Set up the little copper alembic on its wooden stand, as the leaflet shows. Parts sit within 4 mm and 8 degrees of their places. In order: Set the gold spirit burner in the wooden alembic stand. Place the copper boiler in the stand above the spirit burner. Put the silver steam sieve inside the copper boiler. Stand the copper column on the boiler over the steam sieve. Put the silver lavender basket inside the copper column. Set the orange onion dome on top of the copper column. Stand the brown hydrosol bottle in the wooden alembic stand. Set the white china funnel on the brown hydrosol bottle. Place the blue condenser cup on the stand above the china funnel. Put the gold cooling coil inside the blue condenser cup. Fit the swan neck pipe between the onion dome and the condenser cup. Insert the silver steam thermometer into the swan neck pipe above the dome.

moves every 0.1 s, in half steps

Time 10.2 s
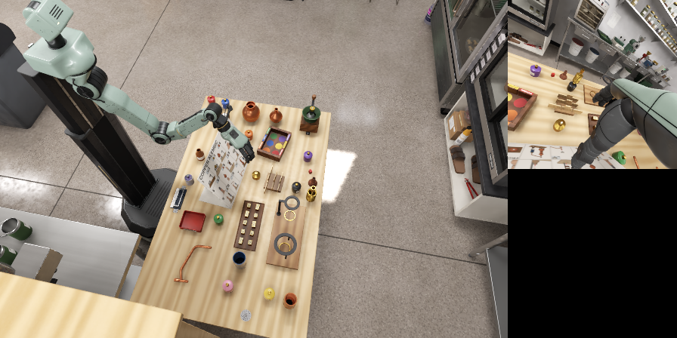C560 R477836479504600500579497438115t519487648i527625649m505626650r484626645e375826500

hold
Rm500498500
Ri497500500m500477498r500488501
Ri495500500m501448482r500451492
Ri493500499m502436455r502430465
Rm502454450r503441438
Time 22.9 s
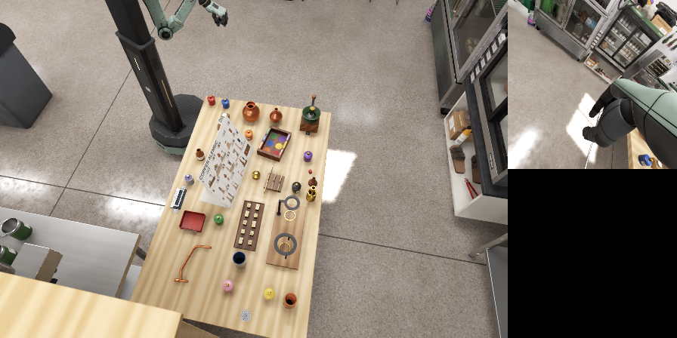C560 R437841740502600500598498480011t519534649i521578650m508553590r487549580e343841727

hold
hold
hold
hold
B500500500
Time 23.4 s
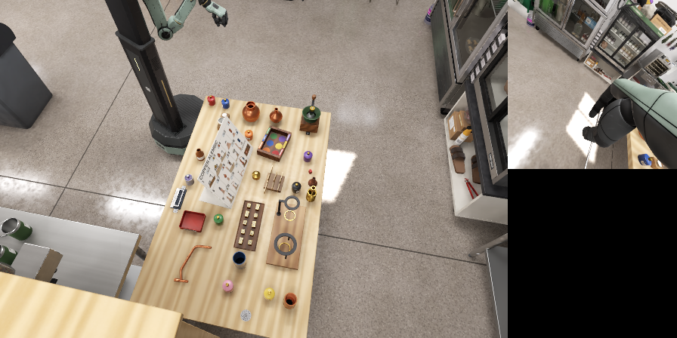C560 R437841740502600500598498479011t519534649i521578650m508553590r487549580e343841727

E491499
E469498
E438496
E407494
E380493
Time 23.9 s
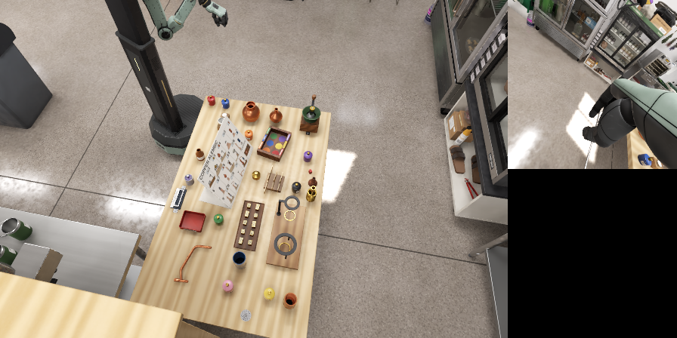C560 R437841740502600500598498479011t519534649i521578650m508553590r487549580e343841727

E360492
E350491
E349490
E359491
E379492
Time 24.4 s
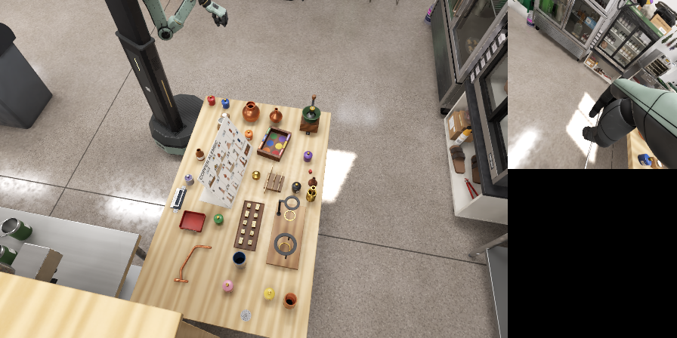C560 R437841740502600500598498479011t519534649i521578650m508553590r487549580e343841727

E407494
E442496
hold
hold
hold
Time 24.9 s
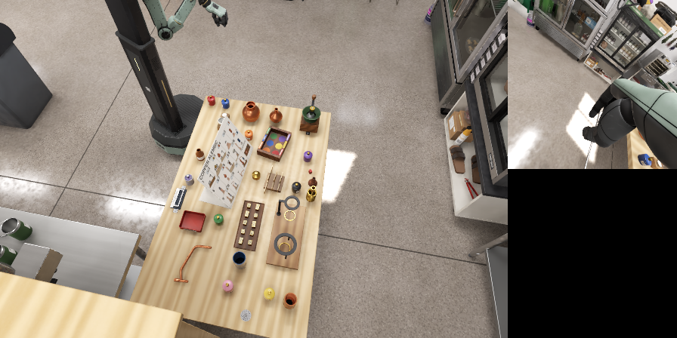C560 R437841740502600500598498479011t519534649i521578650m508553590r487549580e343841727

hold
hold
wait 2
B505500496
B515500487
B528500478
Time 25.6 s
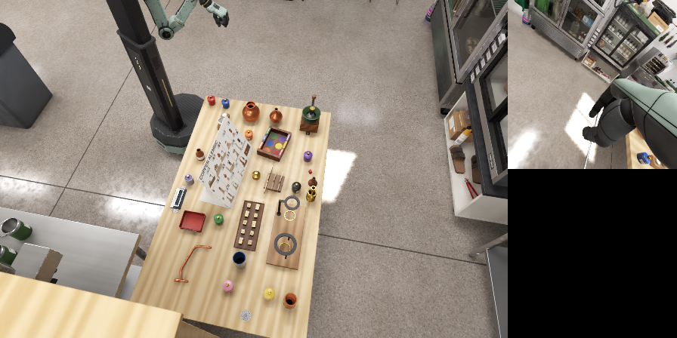C560 R440841738502600500597498475011t519534649i521578650m508553590r487549580e345841729

B540499473
B548499467
R505502503 B551499463
B550499461
B546499463
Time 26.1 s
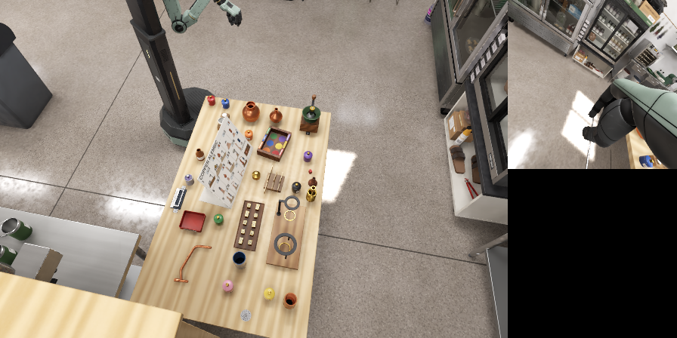C560 R463841741502600499592498462011t519534649i521578650m508553590r487549580e365841744

B538499469
B526500478
B513500490
B504500497
R492496497 B502500496
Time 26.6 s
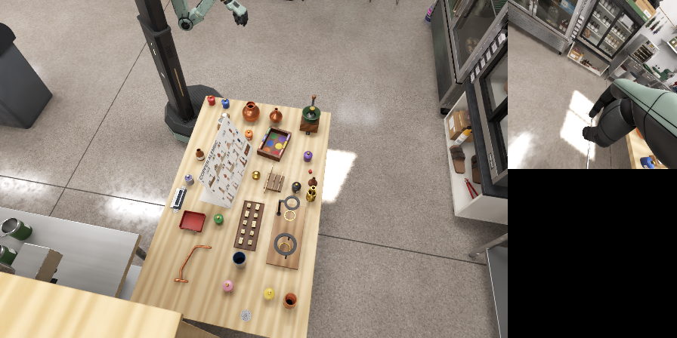C560 R471841741502600499590498457011t519534649i521578650m508553590r487549580e376841751

B505500494
R503502503 B509500493
B512500493
B514500492
B517500491
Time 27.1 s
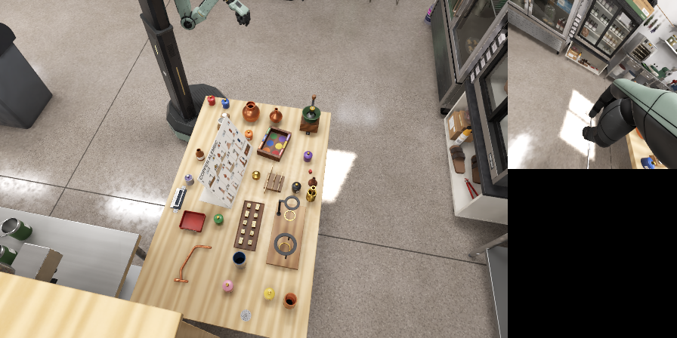C560 R476842741502600499589498454011t519534649i521578650m508553590r487549580e380841753

B520500490
B522500488
B525500487
B528500486
B530500484
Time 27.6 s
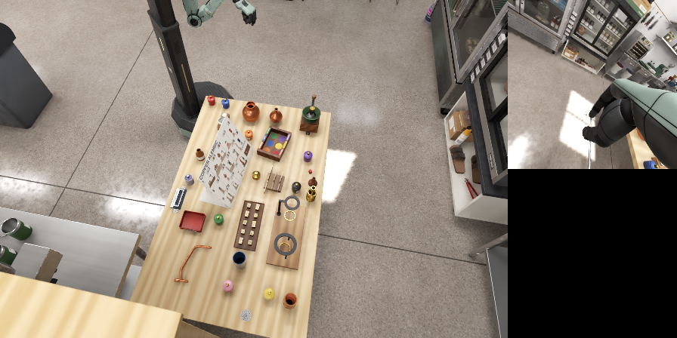C560 R487841743502600499586498450011t519534649i521578650m508553590r487549580e391841760

B533500481
B535500480
R502500499 B538500478
B540500477
B542499475
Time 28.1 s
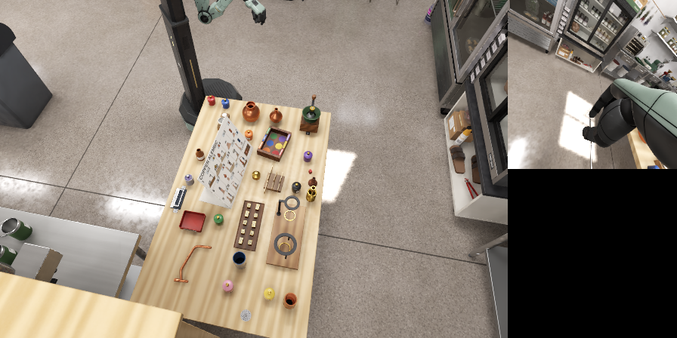C560 R503841744502600499582498443011t519534649i521578650m508553590r487549580e409841768

B544499473
B547499474
B549499474
B551499471
B552499470
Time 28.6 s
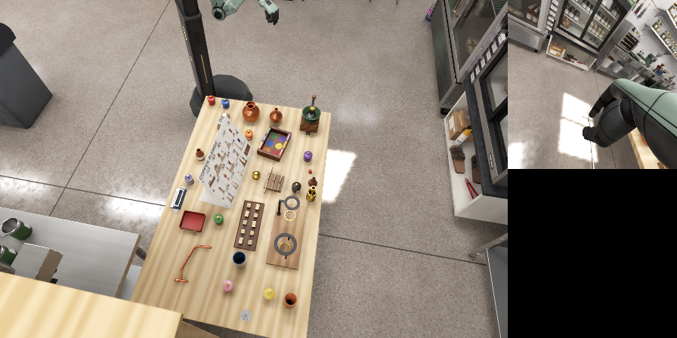C560 R525841743502600499576498435011t519534649i521578650m508553590r487549580e434841777

B554499469
B556498468
B558498467
B559498468
B560498467
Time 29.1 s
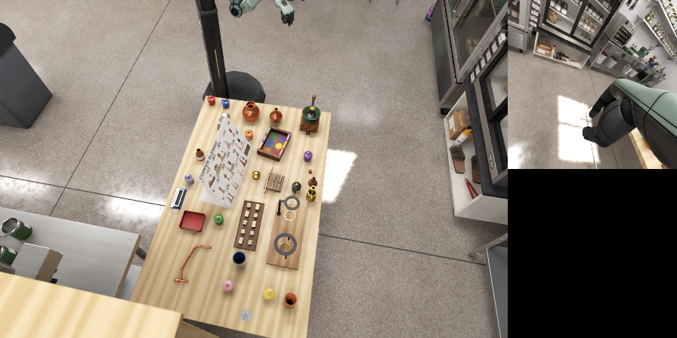C560 R551841739501600499567498426011t519534649i521578650m508553590r487549580e464841784

B561498466
B563498465
B564498465
B565498464
B565498463
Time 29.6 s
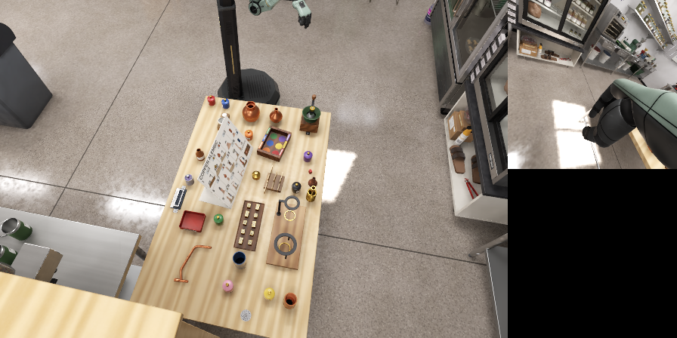C560 R579841732501600498556498417011t519534649i521578650m508553590r487549580e499841788

B566497463
B567497463
B567497464
B567497464
B567497464
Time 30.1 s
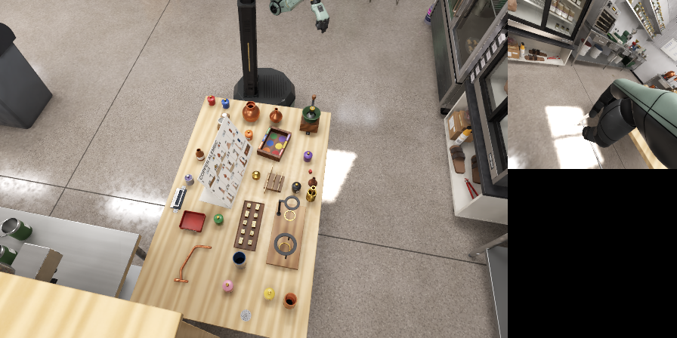C560 R606841719501600498543498410011t519534649i521578650m508553590r487549580e535841787

B568497464
B568497463
B568497463
B568498464
B567498464
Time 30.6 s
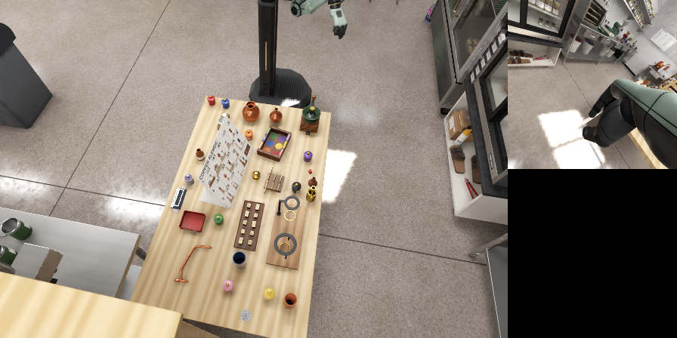C560 R633841703501600498530498405011t519534649i521578650m508553590r487549580e572841780

B566497463
B566497463
B565498465
B564498466
B563498465
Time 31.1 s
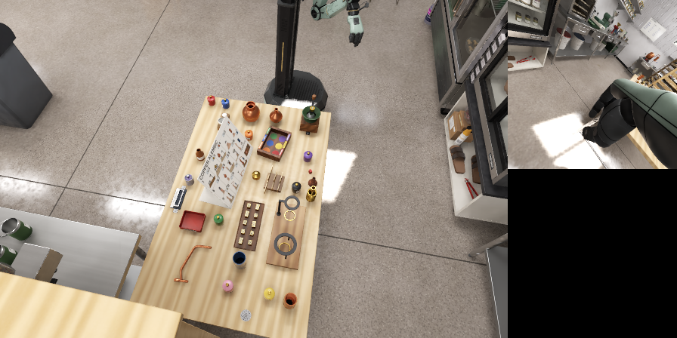C560 R655841683500600498515498401011t519534649i521578650m508553590r487549580e606841768

B562498466
B561498466
B560498467
B559498468
B557498469
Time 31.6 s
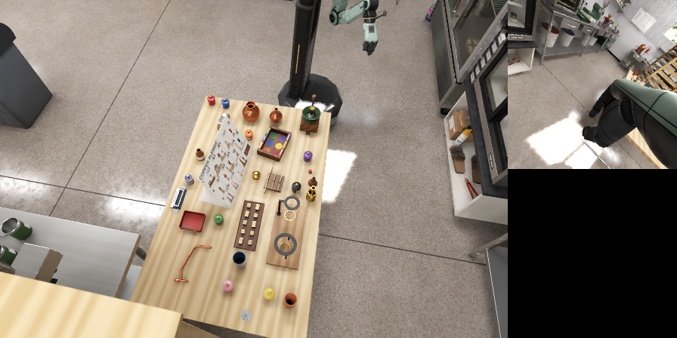C560 R673841663500600498502498400011t519534649i521578650m508553590r487549580e636841753

B555498470
B553498471
B552498473
B550498474
B548499476
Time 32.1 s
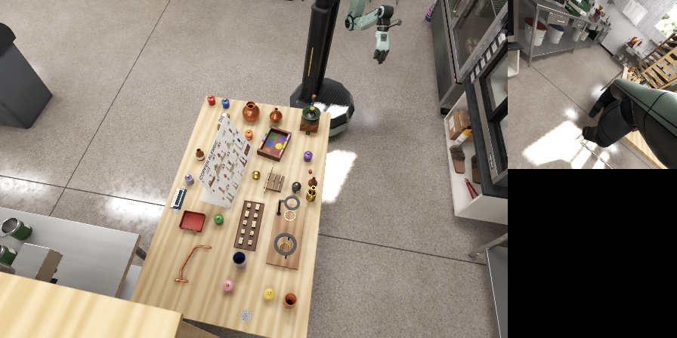C560 R686841643500600498491498400011t519534649i521578650m508553590r487549580e661841737

B546499477
B544499477
B542499478
B539499480
B537499481
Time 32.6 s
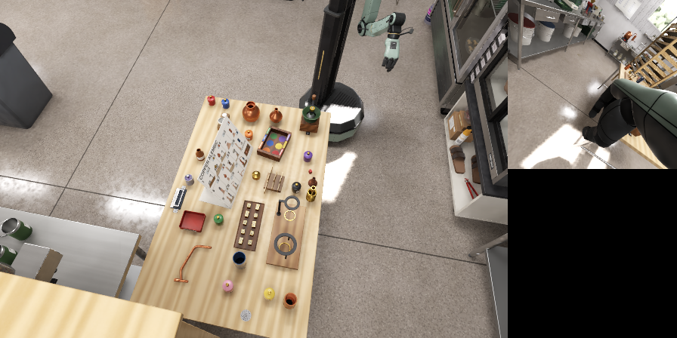C560 R695841626500600498482498402011t519534649i521578650m508553590r487549580e679841722

R500500502 B535499483
B532499485
B529500486
B527500488
B525500488
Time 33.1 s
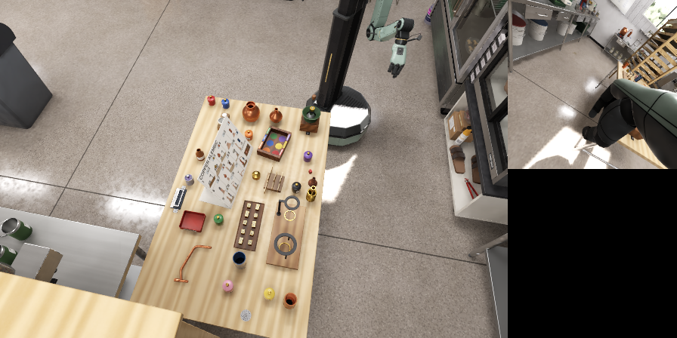C560 R701841614500600498476498403011t519534649i521578650m508553590r487549580e691841710

B522500488
B519500490
B516500491
B513500492
B510500493
